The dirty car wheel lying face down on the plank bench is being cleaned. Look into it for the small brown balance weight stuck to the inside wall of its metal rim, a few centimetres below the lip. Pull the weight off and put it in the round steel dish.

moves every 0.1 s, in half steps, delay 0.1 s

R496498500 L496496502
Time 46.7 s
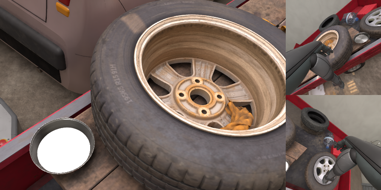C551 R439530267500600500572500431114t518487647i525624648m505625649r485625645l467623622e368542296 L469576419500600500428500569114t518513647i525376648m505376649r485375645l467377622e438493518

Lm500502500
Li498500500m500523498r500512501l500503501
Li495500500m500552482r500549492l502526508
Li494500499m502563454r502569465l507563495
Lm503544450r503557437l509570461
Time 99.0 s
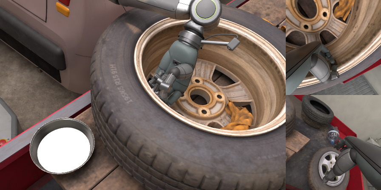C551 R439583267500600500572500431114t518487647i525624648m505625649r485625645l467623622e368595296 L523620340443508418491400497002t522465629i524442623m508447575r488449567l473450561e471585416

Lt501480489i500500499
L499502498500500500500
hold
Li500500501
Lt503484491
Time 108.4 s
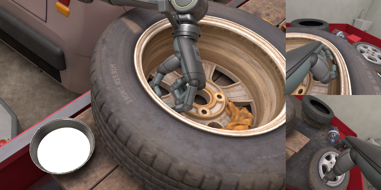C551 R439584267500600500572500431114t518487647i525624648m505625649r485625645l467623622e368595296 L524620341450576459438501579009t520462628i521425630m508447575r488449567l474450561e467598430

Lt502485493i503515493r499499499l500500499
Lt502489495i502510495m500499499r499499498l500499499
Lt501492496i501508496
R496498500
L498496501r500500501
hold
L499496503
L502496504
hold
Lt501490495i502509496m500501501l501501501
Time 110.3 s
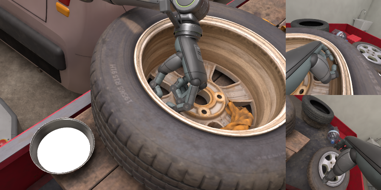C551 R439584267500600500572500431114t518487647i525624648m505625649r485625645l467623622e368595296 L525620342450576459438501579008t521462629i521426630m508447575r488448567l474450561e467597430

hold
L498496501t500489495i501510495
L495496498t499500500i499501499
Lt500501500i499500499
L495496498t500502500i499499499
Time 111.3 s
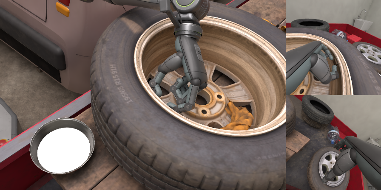C551 R439584267500600500572500431114t518487647i525624648m505625649r485625645l467623622e368595296 L525620342450576459438501579013t521466629i521422630m508448578r488450570l474452563e467597430

Lm500499505r501502504l500500502
L496494500501498502500m500499504r500502504l500500502
L496486500505492506500
L496480500506492508500r500500502l501500502
L495480498505494506500r500499502l501500502
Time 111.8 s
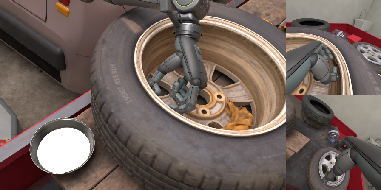C551 R439584267500600500572500431114t518487647i525624648m505625649r485625645l467623622e368595296 L525619342449576459436499577019t520470628i520419630m508448588r488453577l474453568e467597430

L495484498
Ll500500502
hold
hold
L492496497
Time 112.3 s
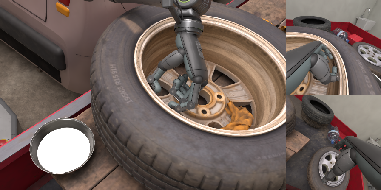C551 R439584267500600500572500431114t518487647i525624648m505625649r485625645l467623622e368595296 L524617341448575460435496576019t520470628i520419630m508448588r488452578l474453571e467596430

L488496492
hold
L491498495
hold
hold
Lt502499501i500502500
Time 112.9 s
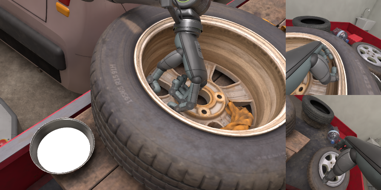C551 R439584267500600500572500431114t518487647i525624648m505625649r485625645l467623622e368595296 L524617341448575460435496576018t519469627i520419630m508448588r488452578l474453571e467596429

Lt502496501i501505500
hold
Lt502496500i501505500
Li500505500
Li500505500
Lt501498500i500505500
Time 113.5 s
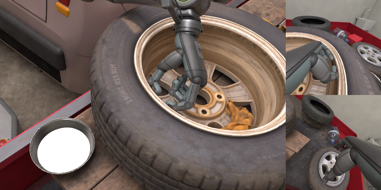C551 R439584267500600500572500431114t518487647i525624648m505625649r485625645l467623622e368595296 L524617341448575460435496576011t520465628i521425630m508448588r488452578l474453571e467596429

Lt501497501i500499500
Lt501499499i501503498
Lt502491496i502510495m500500497r500499497l501500498
Lt502485493i503518491m500500496r500500496l501500497
Lt503482492i504520490m500500496
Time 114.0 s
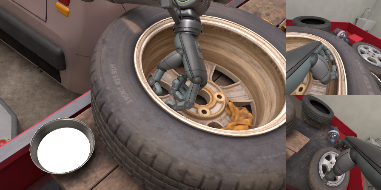C551 R439584267500600500572500431114t518487647i525624648m505625649r485625645l467623622e368595296 L524617341448575460435496576009t520464627i521426629m508448586r488452577l475453570e467596430

Lm500500496r500500497l501500497
Lt502481491m500500496r500500497l501499497
Lt500481490m500500496r500500497
Li499519488m500500496r500499497l500500497
L486494493m500500496r500499497l500500497
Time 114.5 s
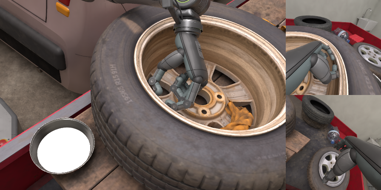C551 R440584267500600500572500431114t518487647i525624648m505625649r485625645l467623622e368595296 L525618342449575459433495574009t523464628i527427631m508448579r489452571l475452565e467597430

hold
Lt501491497i497509497m500499497r499499497l500499498
Li497508498
R501500502 L498502501t501490497i497509497r499499498l500499499
Lt502488495i498511495r500498499l500499499
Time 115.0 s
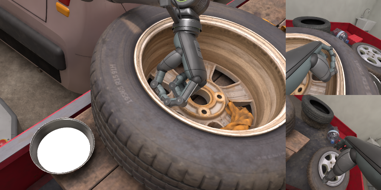C551 R439584267500600500572500431114t518487647i525624648m505625649r485625645l467623622e368595296 L523616340448575459435496576000t522451624i527439626m508447575r488451568l474451561e467596429

Lt502487494i498512494r500498499
Lt503486494i501514493
R497498499 L496506500t503488495i502512494m500499498r500499498l500499498
Lt503493497i502508496m500499497r500499497
Lt502497499i501504499m500499497l500499498
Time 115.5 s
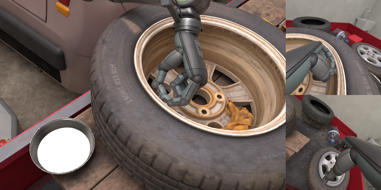C551 R439584267500600500572500431114t518487647i525624648m505625649r485625645l467623622e368595296 L524616341448575459435496576000t520451625i526440627m508446573r488449565l474450559e467596429

L495494498500500500500t501502501i498499501m500499497r499499497l500499498
L495492498t500504501i496497502m500500502r499500501l500500501
Lt500503501i498497501m500502506r500501504l501502504
Lm500502507r500502506l502503505
Lm500501506r500501505l502502504
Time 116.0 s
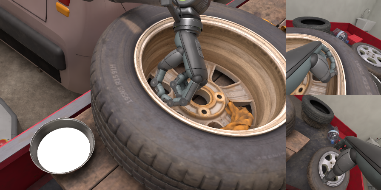C551 R439584266500600500572500431114t518487647i525624648m505625649r485625645l467623622e368595296 L524616340448575459435496576000t520455627i523438628m508447575r488449567l474450561e467596429

L496498502498500496500r500501502l501501502
L500496504495502489500t500504501i499493502m500501504r500500502l501500502
L502496508495502485500t500512503i498484502m499501506r500500502l501502503
L504498509496502486500t500515502i498481501m499501508r500502508l501501507
L504500509t500511502i498487500
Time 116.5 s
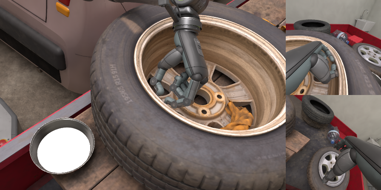C551 R439584267500600500572500431114t518487647i525624648m505625649r485625645l467623622e368595296 L525616341452577458436502577008t520463629i522426630m507448584r488451572l475453566e467597431

L503504505t500505499i499495500r500502504l500500503
L502506504t500501499r500500501l500500501
L499506503
L498504501
hold
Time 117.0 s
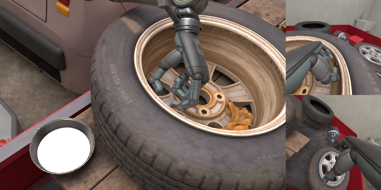C551 R439584267500600500572500431114t518487647i525624648m505625649r485625645l467623622e368595296 L526618342454578458436504577019t520470628i521418630m507449588r488452578l475453571e467597432

hold
L496498500
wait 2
L491498495
L485500491498500501500
L483500488
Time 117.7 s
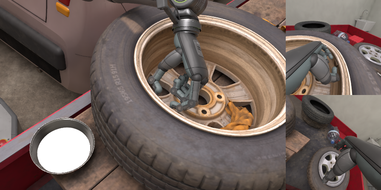C551 R439584267500600500572500431114t518487647i525624648m505625649r485625645l467623622e368595296 L525618342454578457436504577019t520470628i521418630m507449588r488452578l475453571e466598432

L485500491
L489498494
hold
hold
Lt502500501
R496498500 L492498497i499501500
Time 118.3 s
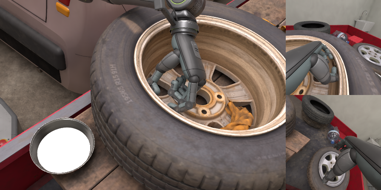C551 R439584267500600500572500431114t518487647i525624648m505625649r485625645l467623622e368595296 L524618341453577457436504577019t519470628i520418630m507449588r488452578l475453571e466599432

Lt503501501
L492500497t502497501i500504500
L491500495t502496500i500505500
Li501505500
L491500495t502497500i501505500
Li501505500
Li501505500
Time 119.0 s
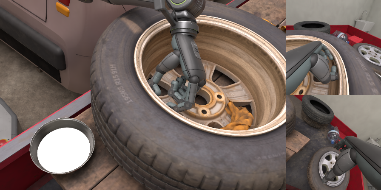C551 R439584267500600500572500431114t518487647i525624648m505625649r485625645l467623622e368595296 L524619341453577457436504577012t519465628i521423630m507449588r488452578l475453571e466599432

Lt501498500i500505500
R495498498 Lt501497500i500505500
Lt501499501i500501500
Lt502495498i502507497m500500499r500500499l500500499
Lt503488494i503514493m500500496r500500497l500500497
Lt503482491i504519489r500500496l501500497
Li503519490m501500496l501499497
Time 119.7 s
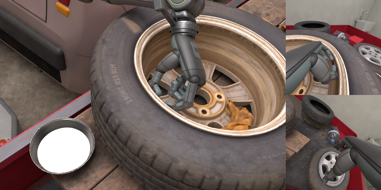C551 R439584267500600500572500431114t518487647i525624648m505625649r485625645l467623622e368595296 L524619341453577457436504576009t520464627i522426630m507449585r488453576l474453569e466599432

Lt502481491m501500496r500500497l501499497
Li502519490m500500496r500500497l501499497
Lm500500496r500499497l500499497
L490498493m500500496r500499497l500500497
L495500489502504499500
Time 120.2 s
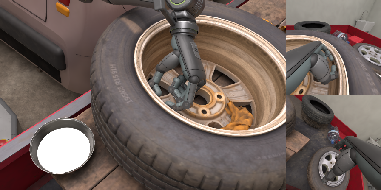C551 R439584267500600500572500431114t518487647i525624648m505625649r485625645l467623622e368595296 L524619341453577457436504576009t519464628i521426630m508449580r489452572l475452565e466599432

L500500485503508501500m500499497r500499497l500499497
L500500485
L498500486500504500500
Lm500499499r499498499l500499499
R499500498 L497500488
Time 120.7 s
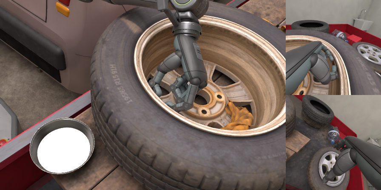C551 R439584267500600500572500431114t518487647i525624648m505625649r485625645l467623622e368595296 L524619341451577459438502579010t520465628i521427630m508448575r489451568l474451561e467597429

hold
hold
L500502485500506500500
L504500480500510500500
R497500497 L504500480500510500500
hold
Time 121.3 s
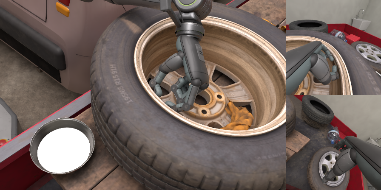C551 R439584267500600500572500431114t518487647i525624648m505625649r485625645l467623622e368595296 L525619340449577462441502581011t521467629i521429629m508447575r488449567l474450560e468595427

hold
hold
hold
L504502480499504498500
L507500477499506498500
L507500477499506498500
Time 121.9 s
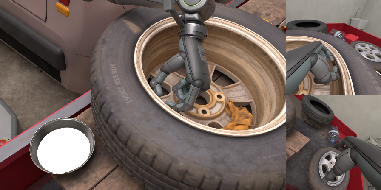C551 R439584267500600500572500431114t518487647i525624648m505625649r485625645l467623622e368595296 L526619340448577464444502583011t523468631i522432629m508447575r488449567l474450560e469592423

Lt500475487r500499499
hold
hold
hold
L506502480499502498500
L510502480499506498500
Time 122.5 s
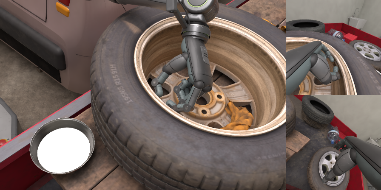C551 R439584267500600500572500431114t518487647i525624648m505625649r485625645l467623622e368595296 L526619340447577465446501584012t523469632i522433628m508447575r488449567l474450560e469591421

hold
Lt499473484i502510493
Li500500501
hold
L506500480
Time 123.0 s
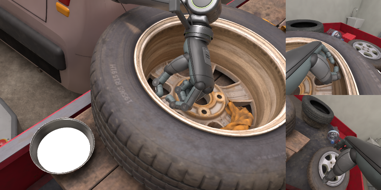C551 R439584267500600500572500431114t518487647i525624648m505625649r485625645l467623622e368595296 L527619340446578467449501586007t525470632i524444621m508447574r488449567l474450560e470588419

hold
Li500501500
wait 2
L500500496500500500500
hold
L502500495
Lt498478486
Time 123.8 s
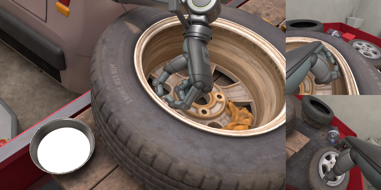C551 R439584267500600500572500431114t518487647i525624648m505625649r485625645l467623622e368595296 L526619341446578467450501586003t526466631i524443622m508447574r488449567l474450560e470589420

L504498489
R499500498 L503498492500494500500t498480488i500497501m500500501r500500501l500501501
L499498498497488499500t496490494i498488504m500501506r500501502l501502504
L496496506497480499500t495502498i497479507m500501512r500501506l501502508
L492492512496478500500t495506499i496478506m500500509r500502506l501502506
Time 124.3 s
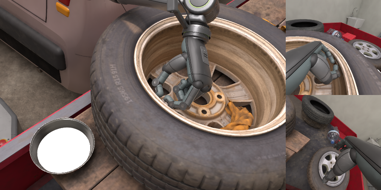C551 R439584267500600500572500431114t518487647i525624648m505625649r485625645l467623622e368595296 L526619341447577466448502585004t525465630i524439624m508447577r488449568l474451562e469591422

R496498502 L489490514496480502500t496508500m499500507
R495496504 L488488517t498506500r500500502l500500502
L489490514t500502499i500498500r500500502l500500502
L493494510t500500499m500500501r500500502
Lr500500502l501500502
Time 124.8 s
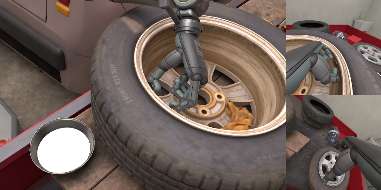C551 R439584267500600500572500431114t518487647i525624648m505625649r485625645l467623622e368596296 L525618344451577458438503578022t520472628i520417630m507448588r488451575l474453569e467597433

R497500499 Lr500500502
R497500497
Lr500501501
Lr500501501
Lr500501501
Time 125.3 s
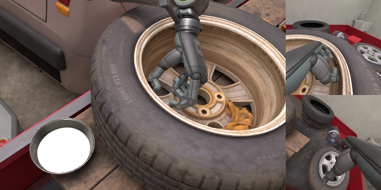C551 R439584267500600500572500431114t518487647i525624648m505625649r485625645l467623622e368596296 L525618344451576458438503578022t520472628i520416630m507448588r488451577l475453571e467597433

L496496500r500501501
L494496496499502498500
L492498493
L492498493
hold
L495496498
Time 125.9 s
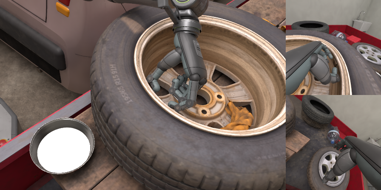C551 R439584267500600500572500431114t518487647i525624648m505625649r485625645l467623622e368596296 L524618343451577458439504579022t520472628i520416630m507448588r488452579l475453571e467597432

hold
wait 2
L491498495
L485500491
hold
L489498494
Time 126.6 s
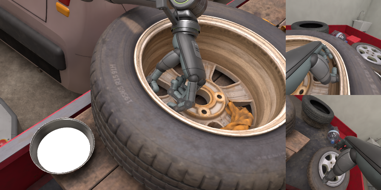C551 R439584267500600500572500431114t518487647i525624648m505625649r485625645l467623622e368596296 L523618342451577458439504579021t519471627i520416630m507448588r488452579l475453571e466598432

hold
L491498495t502501501
hold
R496498500
Lt502497501i500504500
Lt502496501i500505500
L491500495i500505500
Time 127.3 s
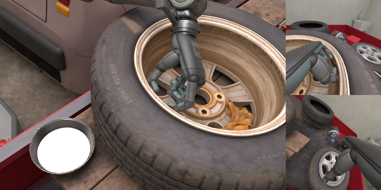C551 R439584267500600500572500431114t518487647i525624648m505625649r485625645l467623622e368596296 L523618342451577459439504579019t518470628i520418630m507448588r488452579l475453571e466598432

Lt502497500i501505500
L489498496i501505500
Li501505500
R496496500 Lt501498500i500499500
Lt501497500i500499500
Lt501497500
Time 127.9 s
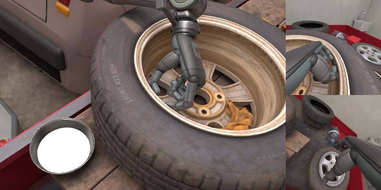C551 R439584267500600500572500431114t518487647i525624648m505625649r485625645l467623622e368596296 L523619342451577458438504579013t520465628i520421629m507448588r488452579l475453571e466598432

Lt501497500
L490498493
hold
hold
L495498489500504500500
L500498485500508500500
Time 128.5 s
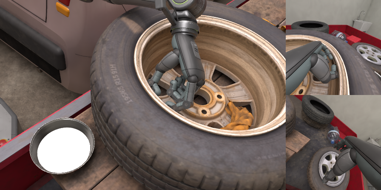C551 R439584267500600500572500431114t518487647i525624648m505625649r485625645l467623622e368596296 L523619342451577458438504579010t520462627i520420629m507448588r488452579l475453571e466598432

L500498485i500499501
Lt501500499i500502500
Lt501491496i501508497m500500497r500499497l500500498
L494498492t502484492i503514493m500500496r500500496l500500497
Lt502481491i503514493m500500496l501500497
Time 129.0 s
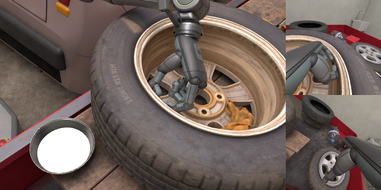C551 R439584267500600500572500431114t518487647i525624648m505625649r485625645l467623622e368596296 L524619341450576459440504580009t521464628i521426627m507448586r488452576l475453569e467597429

Lt502480490i503515493m500500496r500500497l501499497
L495498489502504499500m500500496r500500497l501499497
L500498485502508499500m500500496r500500497l500500497
L501498482m500500496r500499497l500500497
Lm500500496r500499497
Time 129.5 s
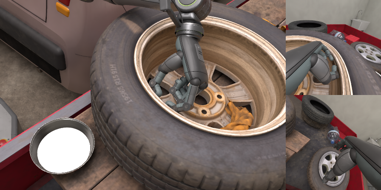C551 R439584267500600500572500431114t518487647i525624648m505625649r485625645l467623622e368596296 L525619341449577461442503582010t521465629i522428628m507448579r489452571l475452564e468595427

Lm500500497r500499497l500499497
Lm500499497r499499497
R498500496
Lt501478489m500498499r499498499l500499499
L496498486
L492498493
L487498500
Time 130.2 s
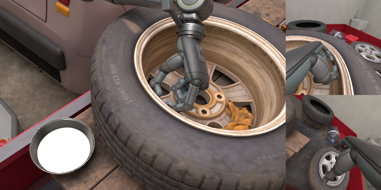C551 R439584267500600500572500431114t518487647i525624648m505625649r485625645l467623622e368595296 L525619341449577462443503582011t522466629i522428628m507446575r488450567l474450561e468594426

hold
hold
hold
R494498501 L487498495500504500500
R496498500
